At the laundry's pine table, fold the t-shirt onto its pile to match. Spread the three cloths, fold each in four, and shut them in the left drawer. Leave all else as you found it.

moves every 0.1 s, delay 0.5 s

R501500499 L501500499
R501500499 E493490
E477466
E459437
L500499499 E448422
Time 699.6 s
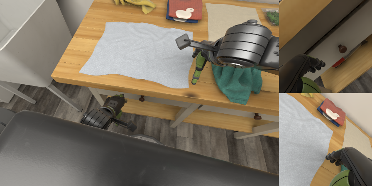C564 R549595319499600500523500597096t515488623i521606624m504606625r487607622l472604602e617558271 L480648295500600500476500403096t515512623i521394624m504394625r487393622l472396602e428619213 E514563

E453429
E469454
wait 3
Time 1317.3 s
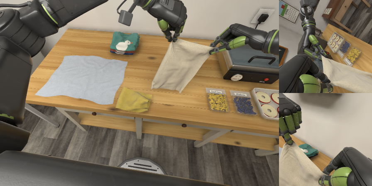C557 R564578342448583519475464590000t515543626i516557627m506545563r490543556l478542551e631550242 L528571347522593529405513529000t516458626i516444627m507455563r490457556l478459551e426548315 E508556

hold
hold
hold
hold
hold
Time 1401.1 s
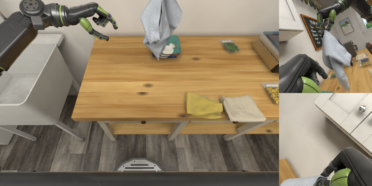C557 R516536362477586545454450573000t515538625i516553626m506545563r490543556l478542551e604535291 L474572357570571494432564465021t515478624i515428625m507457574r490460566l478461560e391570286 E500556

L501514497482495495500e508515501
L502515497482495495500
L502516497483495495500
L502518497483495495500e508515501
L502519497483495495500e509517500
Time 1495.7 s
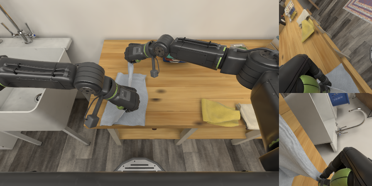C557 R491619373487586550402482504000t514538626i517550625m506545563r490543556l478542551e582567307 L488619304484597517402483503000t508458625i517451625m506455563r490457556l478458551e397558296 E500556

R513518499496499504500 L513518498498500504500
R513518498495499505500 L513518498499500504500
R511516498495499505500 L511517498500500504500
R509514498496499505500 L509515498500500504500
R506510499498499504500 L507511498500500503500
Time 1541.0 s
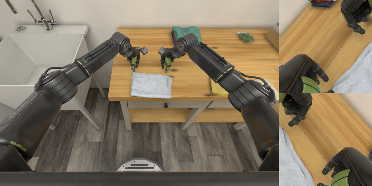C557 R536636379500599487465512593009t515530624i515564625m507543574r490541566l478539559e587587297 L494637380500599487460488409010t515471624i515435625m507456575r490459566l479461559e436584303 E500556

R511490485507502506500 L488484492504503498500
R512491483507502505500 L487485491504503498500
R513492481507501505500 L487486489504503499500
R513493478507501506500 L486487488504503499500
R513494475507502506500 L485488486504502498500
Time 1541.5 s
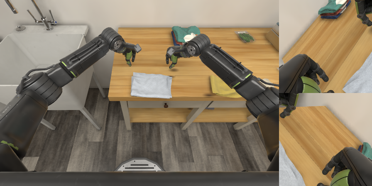C557 R541628377493600503467495594009t515530624i515564625m507543574r490541566l478539559e598588289 L489627380502600499457500410010t515471624i515435625m507456575r490459566l479461559e425584301 E500556

R513494473507502505500 L485488485504502498500
R514494471507502505500 L484490483504503498500
R515495468507502506500 L483491481504503498500
R515497465507502506500 L481491480504503498500e473496482
R515498463507502505500 L481492478504503499500
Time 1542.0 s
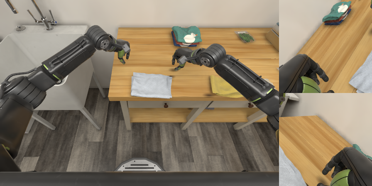C557 R546623369483597516471479593009t515530624i515564625m507543574r490541566l478539559e610590277 L482619376506600506452508413010t515471624i515435625m507456575r490459566l479461559e414584297 E500556

R515498460507502505500 L480494476504503499500
R515498459507501505500 L480496475504503498500
R514500461506501505500 L481497477503502498500
R513502465504501504500 L484498480503502499500
R511502471503501503500 L489499484
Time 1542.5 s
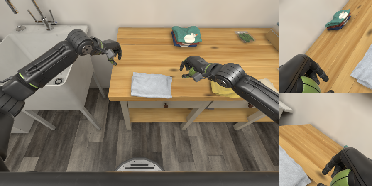C557 R553620354474592530478464591009t515530624i515564625m507543574r490541566l478539559e623588258 L473614368510598514449517416010t515471624i515435625m507456575r490459566l479461559e400584288 E500556

R508502479502501502500 L493499489501501500500
R506502488 L497500494
L500500497
hold
hold
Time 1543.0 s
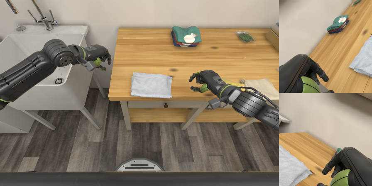C557 R559619335467585541483452586009t515530624i515564625m507543574r490541566l478539559e631580237 L462612357514597520446525420010t515471624i515435625m507456575r490459566l479461559e387582275 E500556

R502502495501499498500
R501505492502497496500
R499509489502494493500
R498511486503492490500
R498514484504490487500
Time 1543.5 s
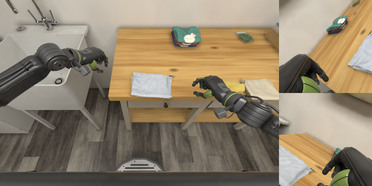C557 R561619330466584543485450585009t515530624i515564625m507543574r490541566l478539559e632578231 L460612354514597521445526421010t515471624i515435625m507456575r490459566l479461559e384581272 E500556

R498516482504488486500
R498517482505488485500
R497516482505488486500
R497514483504490488500
R499512485503491489500
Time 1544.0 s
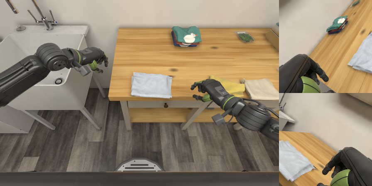C557 R560623326473586543470450581009t515530624i515564625m507543574r490541566l478539559e632577230 L460612354514597521445525421010t515471624i515435625m507456575r490459566l479461559e384581272 E500556

R500509488502494492500
R501506492501496495500e501498508
R502503495501498498500e501499506
hold
R502500496500500500500
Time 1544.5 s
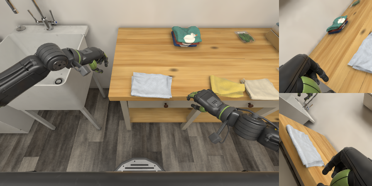C557 R558631319485588546444454569009t515530624i515564625m507543574r490541566l478539559e632576230 L460612354514597521445525421010t515471624i515435625m507456575r490459566l479461559e384581272 E500556

hold
hold
hold
Rt500495501i500506501m499500504
Rt500483502i501518502m499504521
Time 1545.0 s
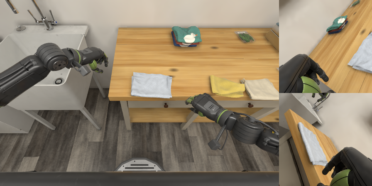C557 R557634317490588547436458564009t515530624i515564625m507543574r490541566l478539559e633575231 L460612354514597521445525421010t515471624i515435625m507456575r490459566l479461559e384581272 E500556

Rt500469501i504531501m498527543
Rt500466498i506532498m497551544
Rt500475497i506522497m499556526
Ri505510498m503533506
Rm503516499
hold
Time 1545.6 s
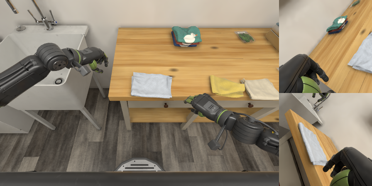C557 R557634316490588547436458564028t515518626i516577627m506545590r490541566l478539559e633575231 L460612354514597521445525421010t515471624i515435625m507456575r490459566l479461559e384581272 E500556

hold
R503503497e499506504 L501503499e500503500
R503510497e499513504 L501510499e500510500
R503518497e499520504 L502517498e500518500
R503524497e498526503 L502523498e501523500
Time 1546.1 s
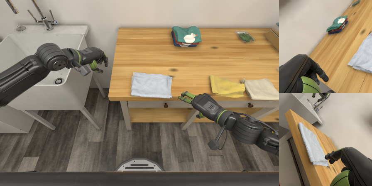C557 R557634316490588547436458564096t515488623i524605625m506604625r490541566l478539559e633575231 L460612354514597521445525421010t515471624i515435625m507456575r490459566l479461559e384581272 E500556

R502525498e498528503 L502525498e501523500
R502522498e499525503 L501522499e500522500
R503520498e500522504 L501520499e500521500
R503521497e500522504 L501520499e500521500
R502521497e500522504 L501520499e500521500
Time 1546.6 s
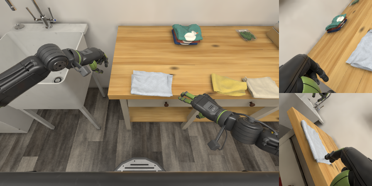C557 R557635316490588547436458564096t515488623i524605625m506606625r490541566l478539559e633574231 L460612354514597521445525421010t515471624i515435625m507456575r490459566l479461559e384580272 E500556

R502520497e500522503 L501519499e500521500
R502518497e500521503 L502518499e500520501
R502514497e501517505 L502514498e500519502
R503506498
R503501498
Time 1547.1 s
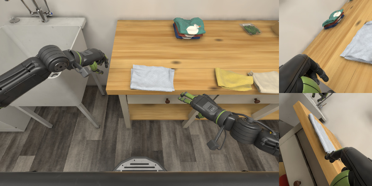C557 R557636317490588547436458564096t515488623i524605625m506606625r490541566l478539559e632575231 L460614354514597521445525421010t515471624i515435625m507456575r490459566l479461559e384580272 E500556

hold
L501501499
hold
Rt500508502i500495501m500495500
R501503497501499499500t500518502i500488501m500487501
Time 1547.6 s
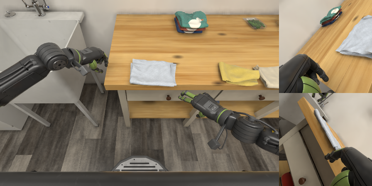C557 R557634317490588547436458564096t515488623i524605625m506606625r490541566l478539559e633575232 L460611354514597521445526421010t515471624i515435625m507456575r490459566l479461559e384581273 E500556

R499506497503498497500t500516501m500487500
R496510498505497495500t500511500i500494499m500488500
R494514499506495492500t500509500i500493499m500488500
R493518500508494490500t500506500i500491500m500494500
R493520500509493489500i500497500m500495500
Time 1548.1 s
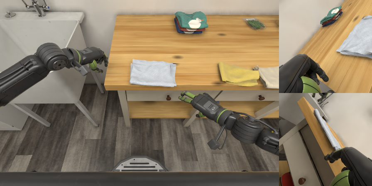C557 R557634317490588547436458564094t515492624i524600626m506603625r490541566l478539559e633575232 L460612354514597521445525421010t515471624i515435625m507456575r490459566l479461559e384581272 E500556

R492521501509493489500i500496500m500497500
R492520502509493489500t500503500i500499500
R493520502509493489500t501515498i499493499m500493498r500500498l501500498
R494520503509493489500t500504500i500499500m500497500r499500500l501500500
R495520503509493489500t500496500i500499500m500501500r500500501
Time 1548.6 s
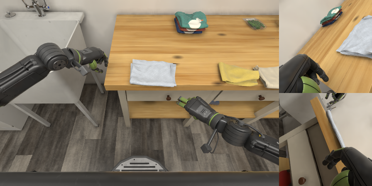C557 R554641318497583556425461554059t515511625i524585626m506585625r490541566l478539559e630583231 L460612354514597521445525421010t515471624i515435625m507456575r490459566l479461559e384581272 E500556

R495520504509493489500l500500501
R496519505509493489500t500495500
R496519506509493489500
R497519506509493488500
R498519507509493489500
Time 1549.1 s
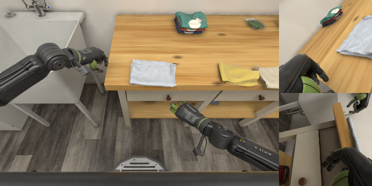C557 R549652321506571571411472535049t515517624i523582626m506580625r490540565l479539559e622597231 L460612354514597521445525421010t515471624i515435625m507456575r490459566l479461559e384581273 E500556

R499518509509493491500
R500518511508493493500
R501518516508492494500
R502517520508492495500
R503516520507493496500
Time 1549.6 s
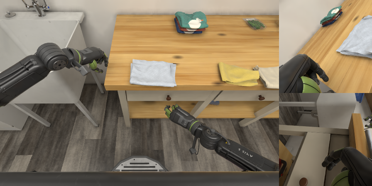C557 R547661324509557581403486521054t515512624i523581626m506582625r490540566l479539559e616605231 L460612354514597521445525421010t515471624i515435625m507456575r490459566l479461559e384581273 E500556

R503513518506494496500
R502510514504495497500
R501506509503497498500
R501503504
hold
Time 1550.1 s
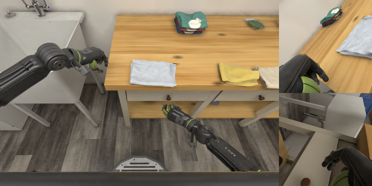C557 R546670333503543590400496506054t515512624i523581626m506582625r490540566l479539559e603617228 L460612354514597521445525421010t515471624i515435625m507456575r490459566l479461559e384581273 E500556

hold
hold
hold
hold
R501501500
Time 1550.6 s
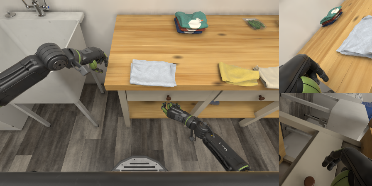C557 R547673339499537593400500499054t515512624i523581626m506582625r490540566l479539559e595622231 L460612354514597521445525421010t515471624i515435625m507456575r490459566l479461559e384581273 E500556

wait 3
R501502501
R501504502
R501505504
R501507506
R500508508
R500508509
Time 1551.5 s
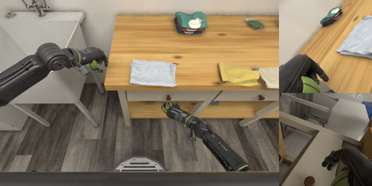C557 R547674340499538593400500499054t515512624i523581626m506582625r490540566l479539559e595622231 L460612354514597521445525421010t515471624i515435625m507456575r490459566l479461559e384581273 E500556

R501507510
R501506510
R500505510
R500504511
R500503511
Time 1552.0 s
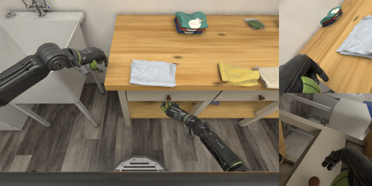C557 R547677343499538593400500499054t515512624i523581626m506582625r490540566l479539559e591624234 L460612354514597521445525421010t515471624i515435625m507456575r490459566l479461559e384581273 E500556

R501502511
R501502510
R501501509
R500500506
R501500504
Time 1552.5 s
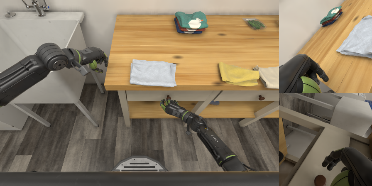C557 R546680349499537593400500499054t515512624i523581626m506582625r490540566l479539559e587626239 L460612354514597521445525421010t515471624i515435625m507456575r490459566l479461559e384581272 E500556

R501500501
hold
hold
hold
Rt500506500i500495500m500495500
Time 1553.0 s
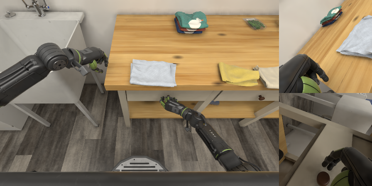C557 R546681354499537593400500499054t515512624i523581626m506582625r490540566l479539559e585626245 L460612354514597521445525421010t515471624i515435625m507456575r490459566l479461559e384581272 E500556

hold
Ri500495500m500495500
Rt500504500i500495500m500495500
Rt500504500i500494500m500495500
Ri500494500m500496500
Rt500504500i500494500m500496500
Rt500504500i500494500m500496500
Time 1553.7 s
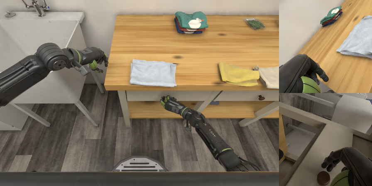C557 R546681354499538593400500499045t515517624i523577626m506577625r490540566l479539559e585626245 L460612354514597521445525421010t515471624i515435625m507456575r490459566l479461559e384581272 E500556

Rt500504500i500494500m500496500
Rt500504500i500494500m500496500
Rt500504500i500499499m500496500
Rt499500500i500500499m500496500
Rt500499500m500495500
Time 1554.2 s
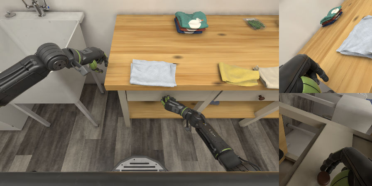C557 R546681354499538593400500499030t515523624i523567626m506570625r490540566l479539559e585626245 L460612354514597521445525421010t515471624i515435625m507456575r490459566l479461559e384581272 E500556

Rt500508498i499495499m500498499
Rt502523493i498488497m500491496r500500497l500501498
Rt503531489i498484495m499487494l501500497
Rr500500497l501500497
Rt503530489i498483494m500487494r500500497l501500498
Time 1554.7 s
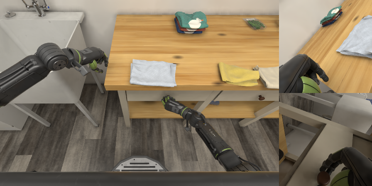C557 R546681354499538593400500499026t515525625i524566625m506564626r490540566l479539559e585626245 L460612354514597521445525421010t515471624i515435625m507456575r490459566l479461559e384581272 E500556

Rt503533486i497481493m500486493l500500498
Rt504536484i496479492m500484492r500500497l500500498
Rt504539482i496478492m499483492l500500498
Ri496478491r500500497l500501498
Rl500501498
Rm500484491r499501498l500501498
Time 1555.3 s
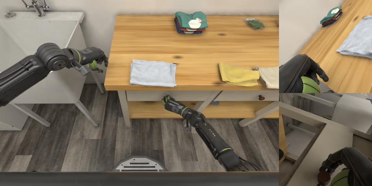C557 R547681354500538593400500500020t516528624i525564625m506562625r490540562l479539556e585626245 L460612354514597521445525421010t515471624i515435625m507456575r490459566l479461559e384581272 E500556

hold
hold
Rr500501499l500501499
hold
hold
Rr500502499
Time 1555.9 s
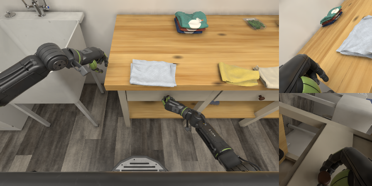C557 R547681354500538593400500500019t515529624i523564625m506562625r490541557l479541552e585626245 L460612354514597521445525421010t515471624i515435625m507456575r490459566l479461559e384581272 E500556

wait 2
R500499496
R500499494
R500499489
R500499483
R500499480
R500499479
R500500478
R500500478
R500499478
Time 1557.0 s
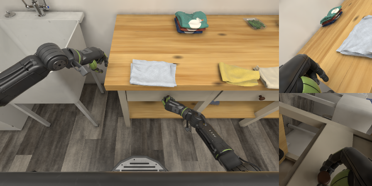C557 R547681353500538593400500500020t515529624i523565625m506562625r490543556l478542551e586626244 L460612354514597521445525421010t515471624i515435625m507456575r490459566l479461559e384581272 E500556

R500499478e500500484
R500500478
R500500478
R500500478
R500500478t503538482
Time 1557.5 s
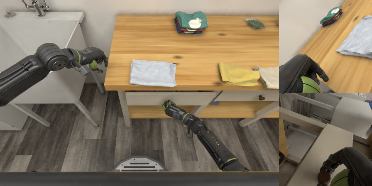C557 R547681345500538593400500500020t515529624i523565625m506562625r490543556l478542551e588626236 L460612354514597521445525421010t515471624i515435625m507456575r490459566l479461559e384581272 E500556

R500500478
R500500478500499500500
R500500477
R500500477
R500500478
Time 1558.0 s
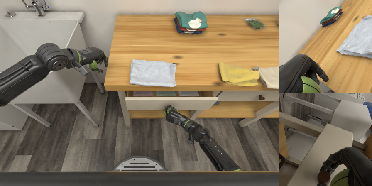C557 R547681336500538593400500500020t515529624i523565625m506562625r490543556l478542551e588625227 L460612354514597521445525421010t515471624i515435625m507456575r490459566l479461559e384581272 E500556

R500500478
R500500478
R500500478
R499500480
R499500482
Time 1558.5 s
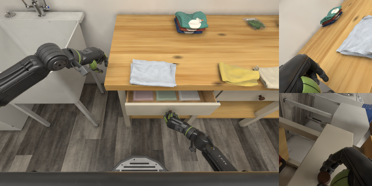C557 R547681327500538593400500500020t515529624i523565625m506562625r490543556l478542551e589624219 L460612354514597521445525421010t515471624i515435625m507456575r490459566l479461559e384581272 E500556

R500500485
R500500488
hold
hold
hold
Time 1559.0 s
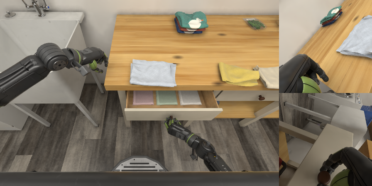C557 R547681318500538593400500500020t515529624i523565625m506562625r490543556l478542551e588622212 L460612354514597521445525421010t515471624i515435625m507456575r490459566l479461559e384581272 E500556

R499500493
R499500491
R500500489
R500500487
R500500485
R500500483
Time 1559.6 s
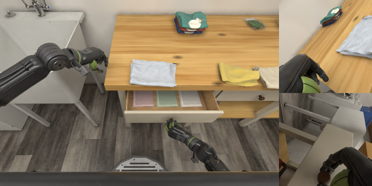C557 R547681315500538593400500500020t515529624i523565625m506562625r490543556l478542551e588622209 L460612354514597521445525421010t515471624i515435625m507456575r490459566l479461559e384581272 E500556

R499500483
R499500483
R500500483
R500500483
R500500483
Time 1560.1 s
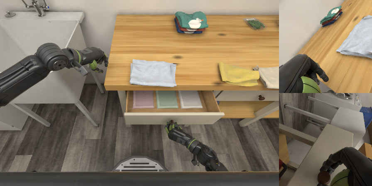C557 R547681311500538593400500500020t515529624i523565625m506562625r490543556l478542551e587621205 L460612354514597521445525421010t515471624i515435625m507456575r490459566l479461559e384581272 E500556

R499500483
R499500483
R500500483
R500500484
R499500486
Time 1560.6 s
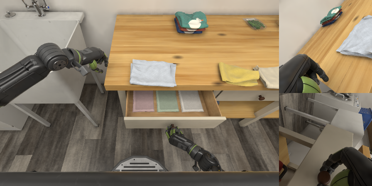C557 R547681306500538593400500500020t515529624i523565625m506562625r490543556l478542551e586619201 L460612354514597521445525421010t515471624i515435625m507456575r490459566l479461559e384581272 E500556

R499500489
R499500491
hold
R499500494
Rt502538482m499484492
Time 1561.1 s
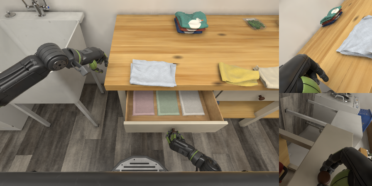C557 R547681300500538593400500500020t515529624i523565625m506562625r490543556l478542551e585617196 L460612354514597521445525421010t515471624i515435625m507456575r490459566l479461559e384581272 E500556

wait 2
R499500493
R499500492
R499500489
R499500487
R499500484
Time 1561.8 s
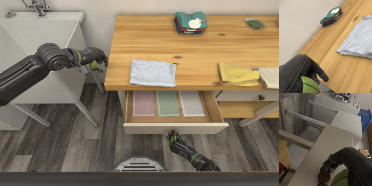C557 R547681298500538593400500500020t514529624i522565625m505562625r490543556l478542551e584617194 L460612354514597521445525421010t515471624i515435625m507456575r490459566l479461559e384581272 E500556

R499500483
R499500483
R499500484
R499500485
R499500486
